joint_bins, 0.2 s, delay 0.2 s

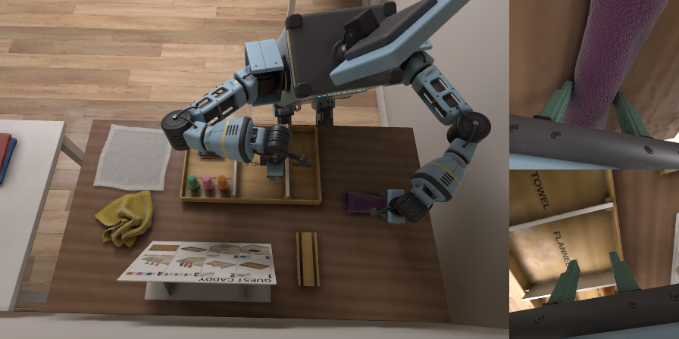R joints 124 64 -74 132 105 -104 -9, 370 -272 174, -1 0 -100, 98 -20 -1, 44. L joints 122 20 -104 78 108 -91 -46, 519 120 29, -31 7 -95, -93 19 32, 60. Torso joints 371. Base. Camera 764 -419 1157, -38 8 -92, 18 98 1

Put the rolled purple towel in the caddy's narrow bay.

128 128 128 128 128 128 128 101 127 127 128 126 128 128 127 93 128 128 128 128
